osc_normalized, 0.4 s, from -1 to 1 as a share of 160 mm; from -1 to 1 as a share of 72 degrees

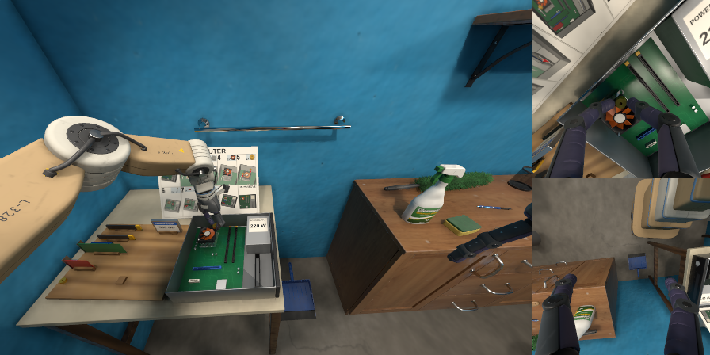R 299 -365 1109, 0 0 -100, 0 100 0, 126, tips 0 -74 146, 0 74 147. L 500 245 860, 0 0 -100, -51 -86 0, 17, tips 0 16 146, 0 -17 147. Base. Camera 107 9 1392, 79 9 -61, 11 -99 0

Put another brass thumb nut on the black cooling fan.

[0.000, 0.000, 0.000, 0.000, 0.000, 0.000, -1.00, 0.000, 0.000, 0.000, 0.000, 0.000, 0.000, -0.004, -0.001, 0.128, 0.000, 0.000, 0.000, 0.64, 0.000, 0.008, 0.004, 0.000, 0.006, 0.004, 0.000, 0.000, 0.000]
